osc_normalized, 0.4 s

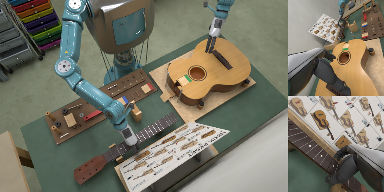R 677 -307 91, 1 -1 -100, 100 -1 1, 66, tips 15 6 124, 24 87 125, 7 87 126. L 461 303 229, 0 0 -100, -71 71 0, 96, tips 15 12 123, 21 -106 124, 4 -106 125. Base. Camera 919 -389 1089, -38 24 -89, 52 85 0

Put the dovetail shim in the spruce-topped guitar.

[0.005, -0.001, 0.112, 0.000, 0.000, 0.000, -0.38, 0.000, 0.000, 0.000, 0.000, 0.000, 0.000, 0.000, 0.000, 0.000, 0.000, 0.000, 0.000, 0.000, 0.000, 0.000, -1.00, 0.000, 0.000, 0.000, 0.000, 0.000, 0.000, 0.000, 0.000, 0.000, 0.000, 0.000, 0.000]
